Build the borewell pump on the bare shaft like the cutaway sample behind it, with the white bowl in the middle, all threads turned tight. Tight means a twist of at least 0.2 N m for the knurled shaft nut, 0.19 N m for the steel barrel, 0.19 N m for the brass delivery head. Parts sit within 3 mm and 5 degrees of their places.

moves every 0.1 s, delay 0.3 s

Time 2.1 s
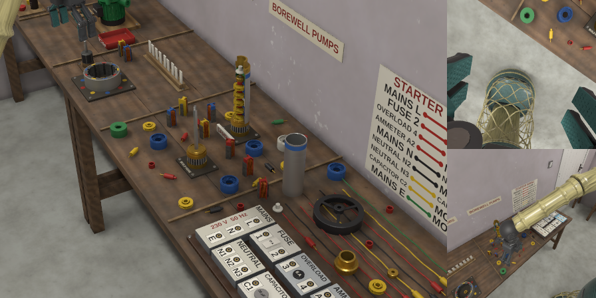C536 R397710673500600501572500431112e406606563

hold
R500500500 B505500499
B517500498
B531500496
B543500493
B551500492
B552500492
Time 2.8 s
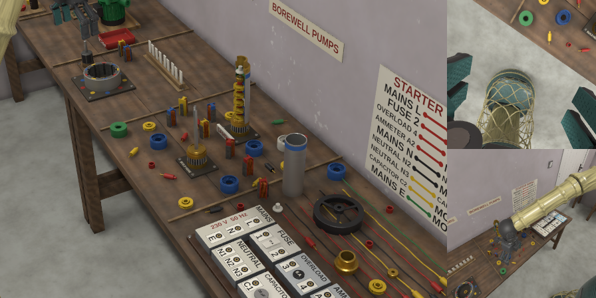C536 R400710675501600501572500430112e408606565

B548500492
B539500494
B524500496
B509500498
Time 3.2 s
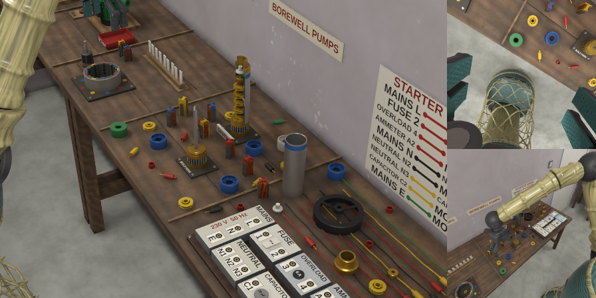C536 R419710689500600500570500429112e423606577

hold
hold
hold
hold
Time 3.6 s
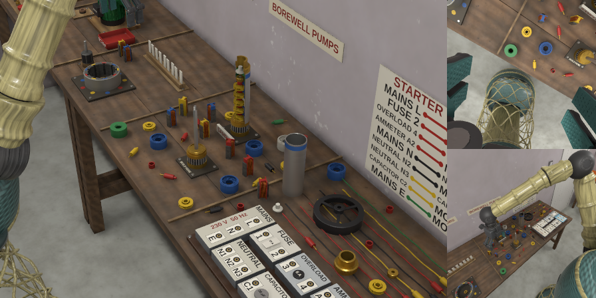C536 R427710694500600500569500428112e431606584

hold
hold
hold
hold
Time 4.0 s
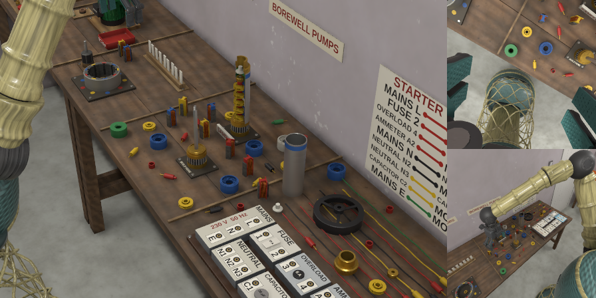C536 R427711694500600500569500428112e431606584

hold
hold
R501500499500501499500
R506502496499504499500e500500499
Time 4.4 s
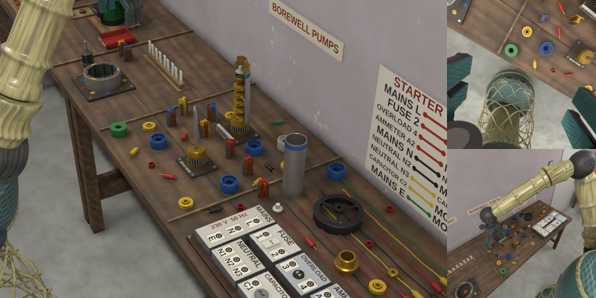C536 R426710694500600501570500428112e431606584

R512505493498508498500e501500498
R519507489497511496500e501499498
R524508485497514495500e500499497
R528509482497517493500e499498496
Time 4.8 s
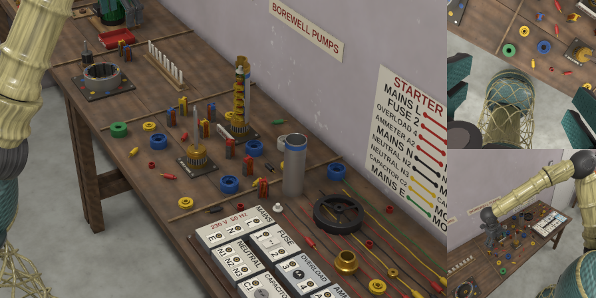C536 R428711693501600499566499425112e431605584

R532510478496520492500e498498497
R536510474496523491500e498498496
R539510471496525490500e498498496
R541510467496526488500e498498496
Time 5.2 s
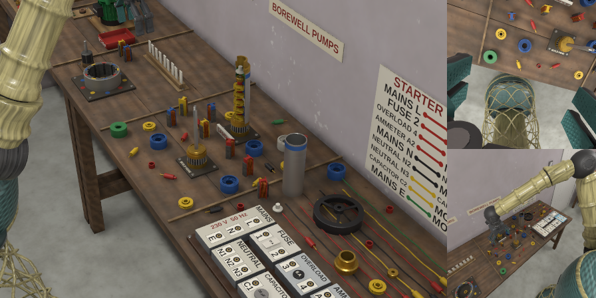C536 R439715686509599494547490412112e431605582

R541509464496527487500e498497496
R541508462497527486500e498497495
R540506461497527485500e497497495
R539505460497527485500e497498496
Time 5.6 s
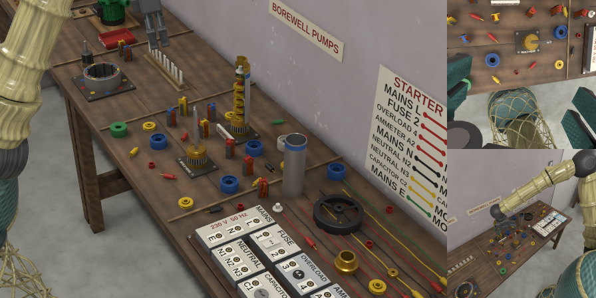C536 R457720672519597483508481402112e431604580

R536503461498525485500e497497496
R533502461499524485500e497497495
R529501462499522485500e497497496
R526500465499520486500e497498497
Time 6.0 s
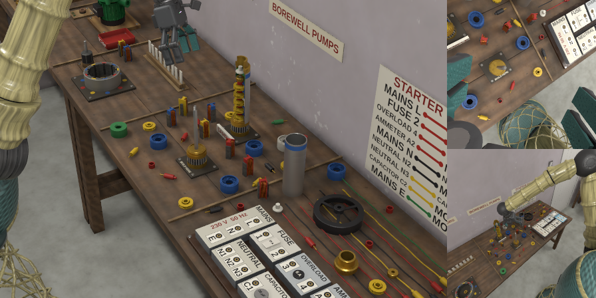C536 R472722657528592471469480407112e431604577

R522499469499517487500e497498497
R518498473499514489500e498498498
R514498478500512491500e498498498
R510499484500509493500e498499499
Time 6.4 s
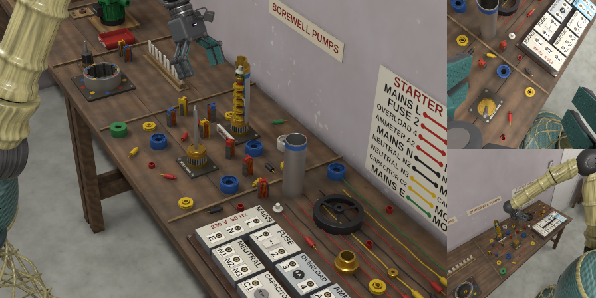C536 R486723639535584458434490425112e430602575

R507499489500506495500e499500500
R503499495e499500500
Re499500501
R499500500
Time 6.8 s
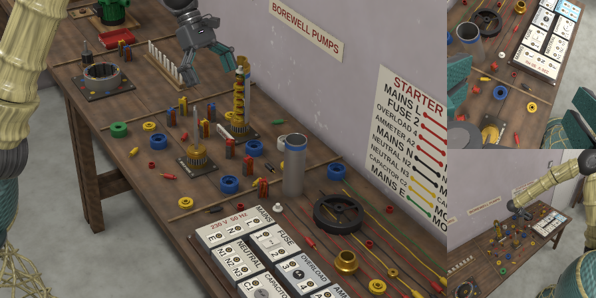C536 R492723630537580452422499437112e430602573

hold
hold
R506503495499500500460
R513507488499500500460e508503495
R522513479500500500460e515505490
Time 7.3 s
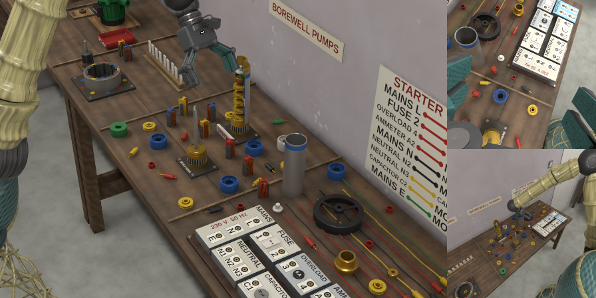C536 R493722629538579452421500438112e429602573

R530517471501500500460e519506487
R533519467e520508486
R534521466e522510486
R535521467e522511487
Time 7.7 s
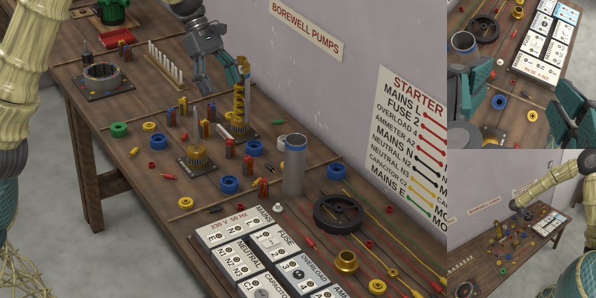C536 R498726624538579451421500438069e433603571

R536521467e522512488
R536521466e522513487
R536521466e522513487
R535521466e522514487
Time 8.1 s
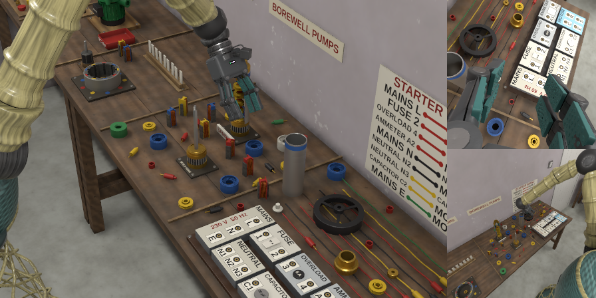C536 R513735609537579452421500439052e442607565

R536521466e522515487
R536521466e522516487
R535521465e522517487
R536521466e521518487
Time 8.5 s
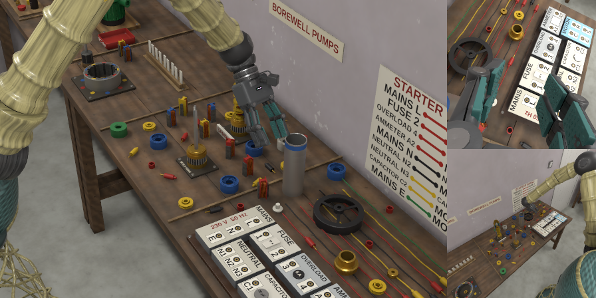C536 R529744594537579452421500439052e452613559

R536521466e521519487
R536521466e521520486
R536520466e521521486
R535521467e521522487
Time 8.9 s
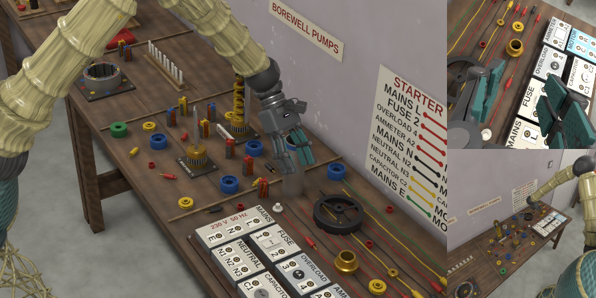C536 R545754579537579452421500439052e462621552

R536521466e520523486
R536521466e520525486
R536520466e519525486
R536521467e520526486
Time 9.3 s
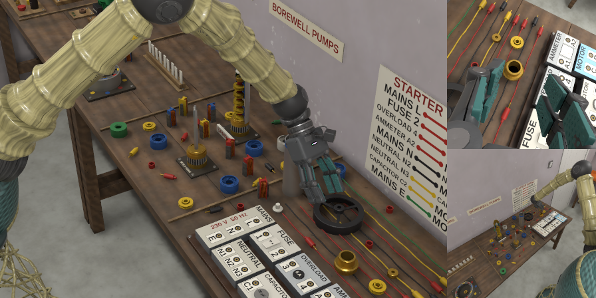C536 R558762565537579452421499439052e471630546

R534522468e520528487
R530527471e519530490
R525532475e518531494
R518535483e517530500
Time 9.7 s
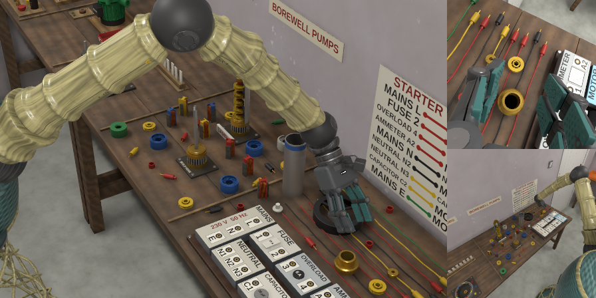C536 R574772550537579452421499439052e480641539

R511534489e515526504
R505526495e511520504
R501517498e507513504
R500508500500500499500e503506503
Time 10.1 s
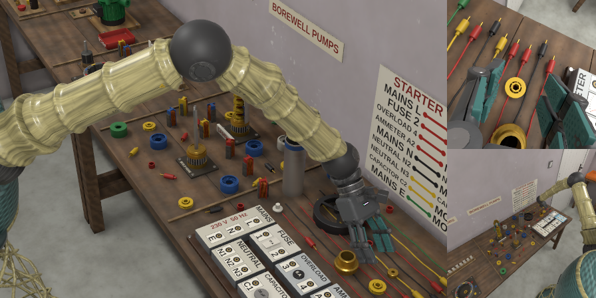C536 R587787537537579452421499439052e488654536

hold
hold
hold
hold
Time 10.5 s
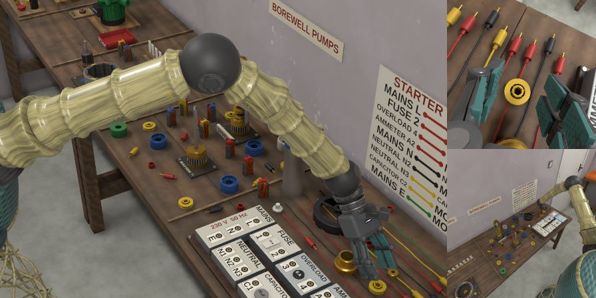C536 R589796535538579451421500439052e491661538

hold
R499498501
hold
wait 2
R501504496500501500500
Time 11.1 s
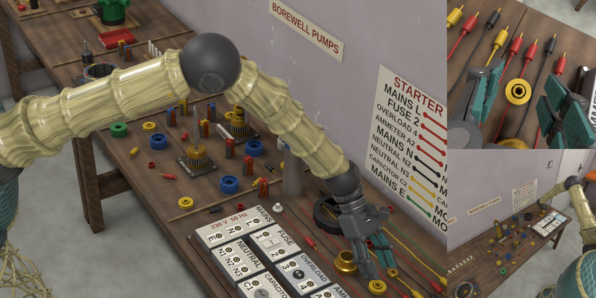C536 R589796536538579452421500439052e491661538

R503510492500503500500
R503514491
R503513493500501500500
R502510496
R501507498e503508499
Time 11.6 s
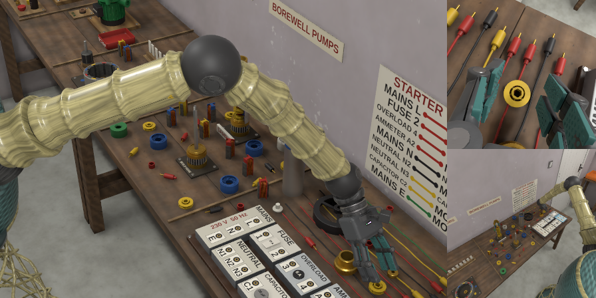C536 R589798534537579451420500440052e492663538

R500503499e502505498
Re501502499
hold
R499499501
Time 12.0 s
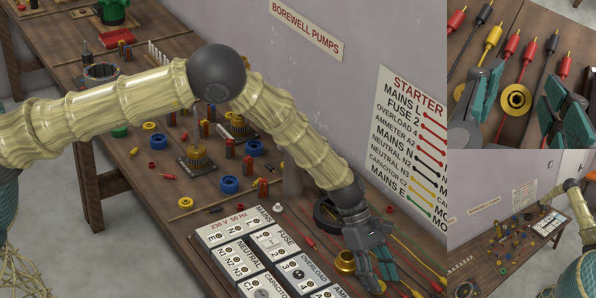C536 R591803532536579450419500441052e494667538

R499499501500500500460
R499499500500501500460
R500499500500501500460
R500499501500500500461
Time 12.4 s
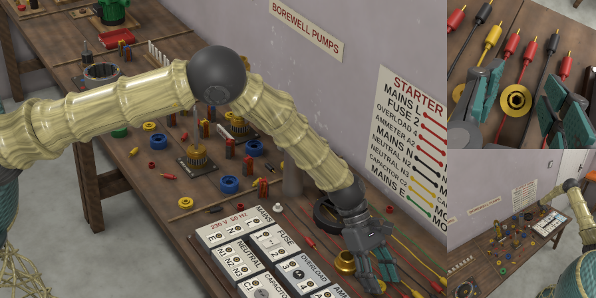C536 R591803532536579450419500441052e494667538

R499497501
R499487500
R499475500e493484493
R499464501e489478490
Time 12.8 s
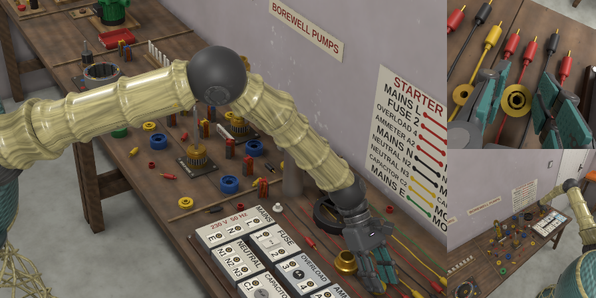C536 R591803532536579450419500442038e494667538

R497458502e487474490
R493457508e485471493
R487461515499499500500e484471499
R477471524499499500500e484472508
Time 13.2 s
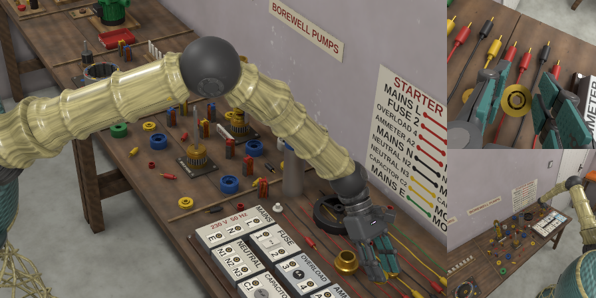C536 R590792532536579451419500441038e491661535

R471479532500499500500e485474514
R467484536500499500500e486476518
R465487538e486478519
R465487538500499500500e486479519
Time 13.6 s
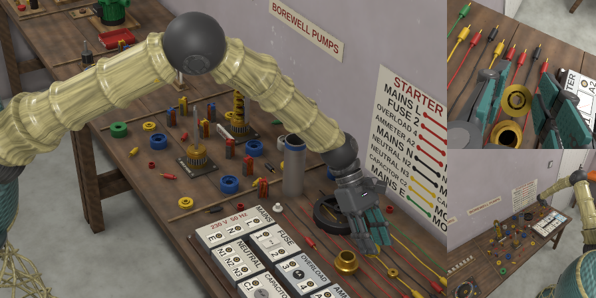C536 R583777540537579451420500440038e484648535

R465487538e485480519
R464487538500499501500e485481519
R464488538500499501500e485483519
R465488539500499501500e485483520
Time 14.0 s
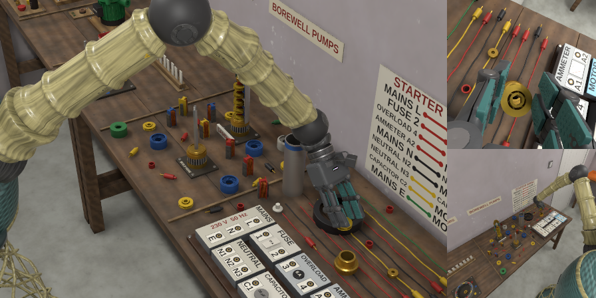C536 R569771556539579452421501438038e478638543

R465487540500499501500e484484520
R464487539500499500500e484485519
R464488538500499500500e484486519
R465488538500498500500e484487519
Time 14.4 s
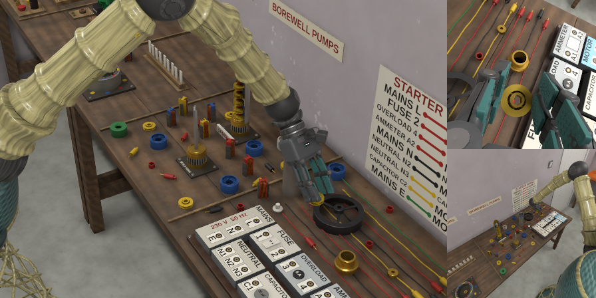C536 R553766573539579452422500437038e471630552

R466488538e483488519
R465487538500499501500e483488520
R465487538500499501500e483489519
R465488538e483490519
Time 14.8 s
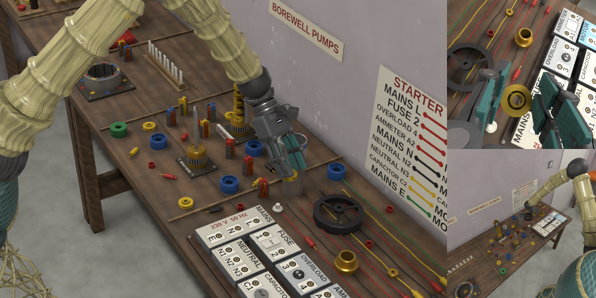C536 R540761587540578453424500435038e464623560

R465488538500499500500e483491519
R465487539500498500500e483491519
R465488538e483492519
R465488538500499501500e483493519
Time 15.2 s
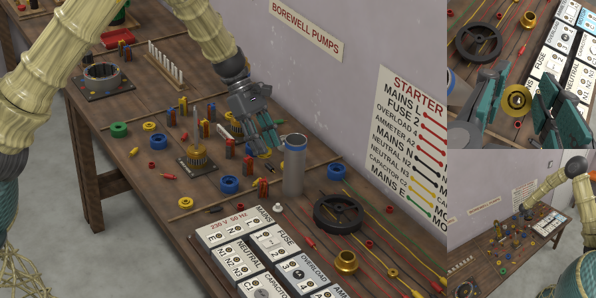C536 R523755606541578453425500434038e456618569

R466488538501499501500e483494519
R466488538e482494519
R466488538500499500500e482495519
R465487538e482496519
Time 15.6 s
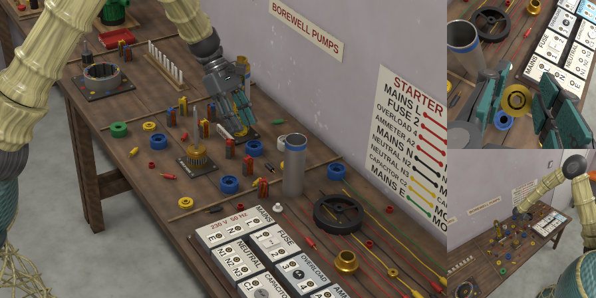C536 R508749623542578454427500432038e448614578

R465488537500499501500e483497519
R469489534500499501500e484497517
R472491531500499500500e486499517
R477500525e491502517
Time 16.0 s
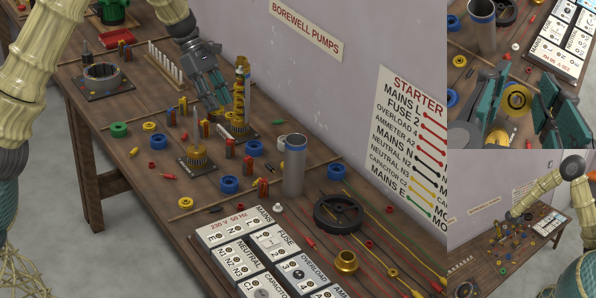C536 R493744639543578455427500431038e439612587

R483509519
R491514511
R496514504
R499509500
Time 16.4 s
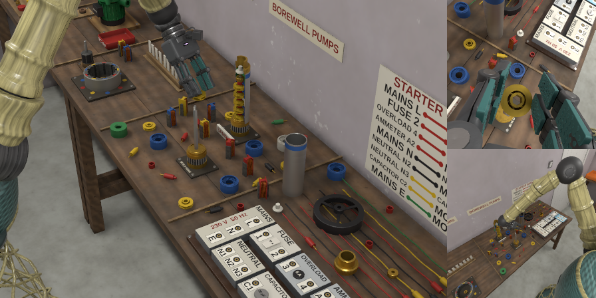C536 R481742651543578456428500430038e433612595

hold
hold
hold
R499505501
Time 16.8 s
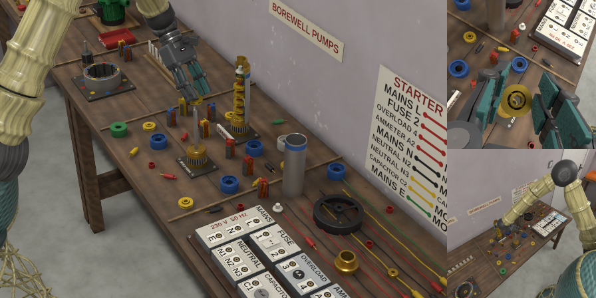C536 R480747653543579456428500430038e433614601

R499510501e505506505
R499513501
R500514500
R500514500
R499514501
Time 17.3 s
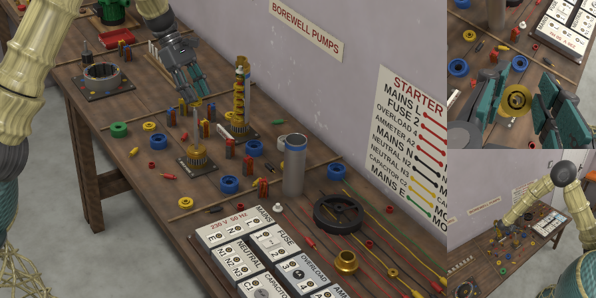C536 R479748654543579456428500430038e434615602

R500517500e506509508
R500520499
R500523500
R500525500
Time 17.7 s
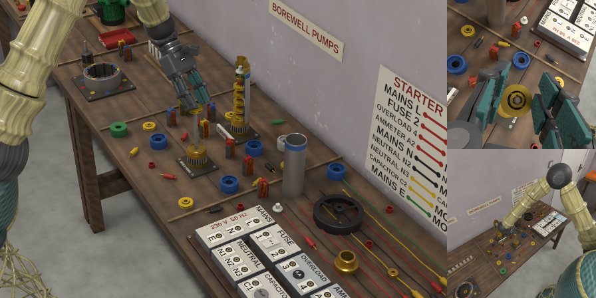C536 R479755654543579456428500430038e434618606

R500526500e507514513
R500527499e509515512
R500527499
R500526500
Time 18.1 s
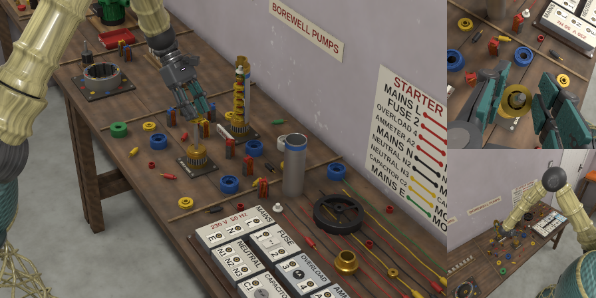C536 R479763654543578456428500430038e436622611

R500526500
R500527499e507516513
R500526499
R500526499
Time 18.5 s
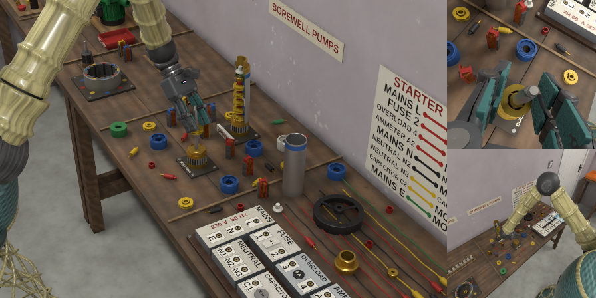C536 R479774654543578455428500430038e439628616

R499522500
R499519500
R500517499501500501500e506512506
R500516499e507511505
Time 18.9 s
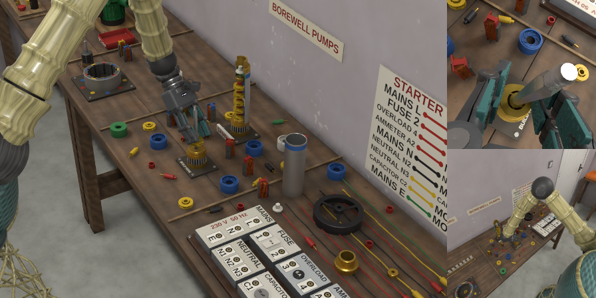C536 R480782654543578456428500430038e440635622

R500514499e505509505
R500512499e503508504
R500507499e502504501
R500502499e501500499
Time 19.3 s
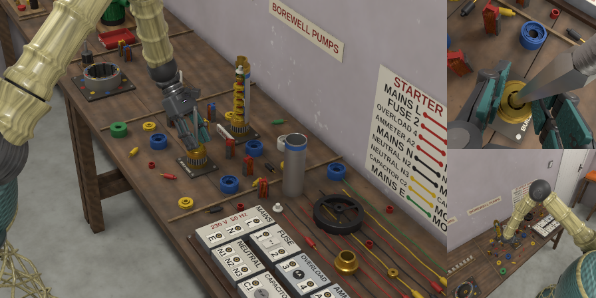C536 R480788654543579456428501430038e442638624

R500501499e501500499
Re501501499
hold
hold
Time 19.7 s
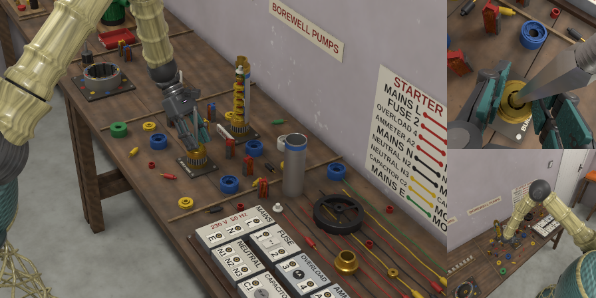C536 R480788654543579456428500430038e441638624

R500500500500500500516
hold
hold
hold
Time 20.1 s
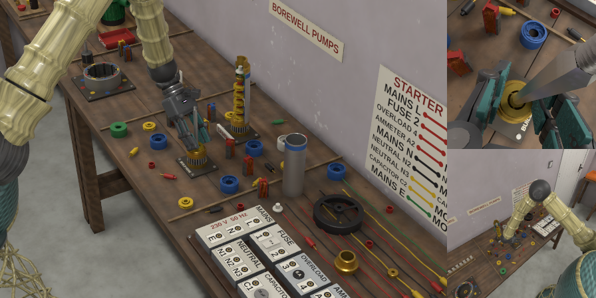C536 R480788654543579456428500430038e441638624

R498499500
R493492506
R487484513
R482478518e491490498
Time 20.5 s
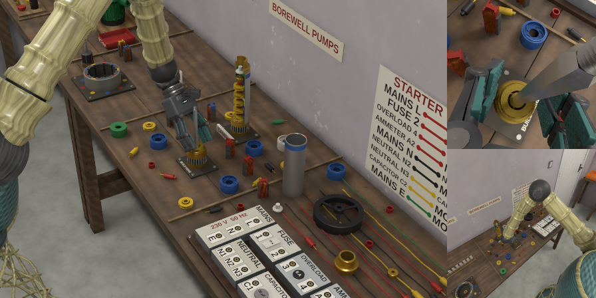C536 R480788654543579456428500430054e441638624

R481474520e491489496
R488473515
R496473507
R509472495e501484481
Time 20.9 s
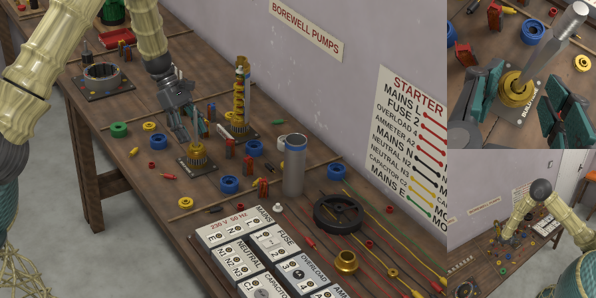C536 R476784658543579456428500430054e438634624

R521473484e508484474
R529471478e510483468
R532468476e509482465
R532467475e509483464
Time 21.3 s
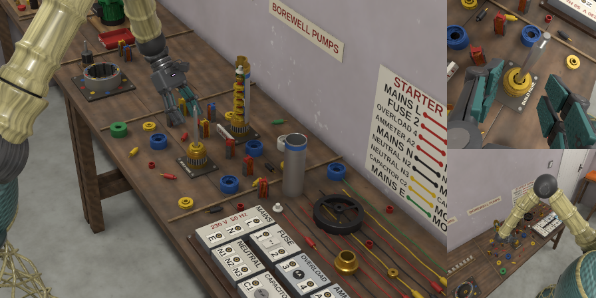C536 R472772663543579456428501430054e435628619

R533469474e509484465
R536473473e509487466
R538476471e510491467
R539481471e511494469
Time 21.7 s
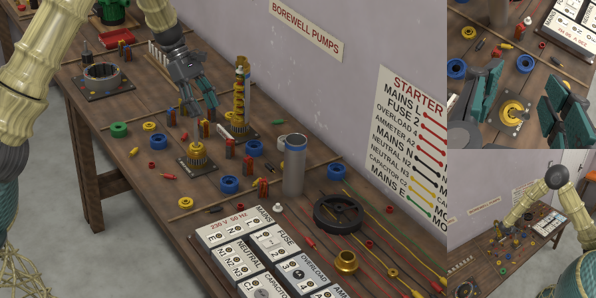C536 R486757652543579456428500430054e439620603

R540486469e513497471
R541491468e515500474
R542495468e516503476
R542498469e516505477
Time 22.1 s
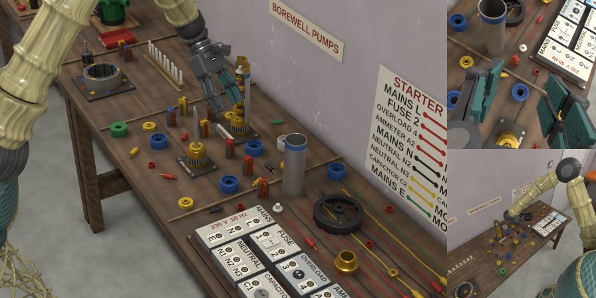C536 R502746639543579456428500430054e444615588

R541499469e516506478
R541499468e516506479
R542499468e516507479
R542501468e516509479
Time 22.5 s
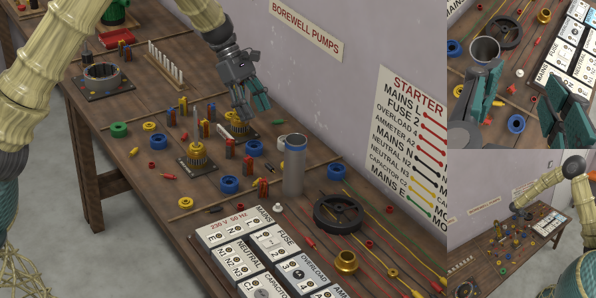C536 R521744625542579456428500431054e451616576

R541502469e516511480
R540506469e517512482
R540510469e519515484
R539516471e520518488
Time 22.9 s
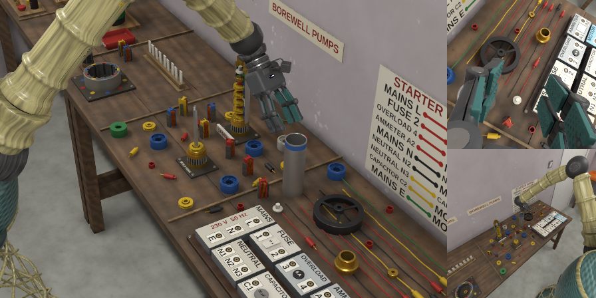C536 R539744610542579456428500431054e458619566

R538522471e521520491
R536526473e522522493
R533531475e523525495
R531534477e522527497
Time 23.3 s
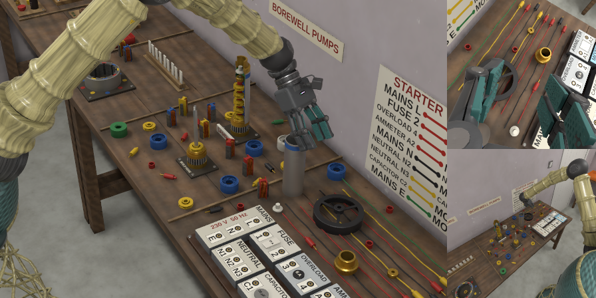C536 R557748596542579456428500431054e467626558

R530536477e522529498
R529537478e522530498
R527538479e521531499
R523539483e519531501
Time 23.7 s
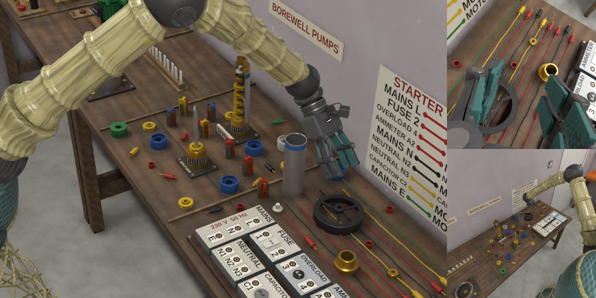C536 R572761585542579456428500431054e476637555

R518541486e518531503
R512539490e515528506
R508535494e512524507
R504526497500499500500e509519506
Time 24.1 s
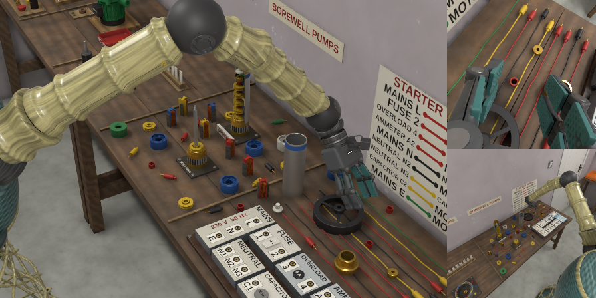C536 R584778575542579456428500431054e486650554

R501517499e505512504
R499509500e503507502
hold
hold
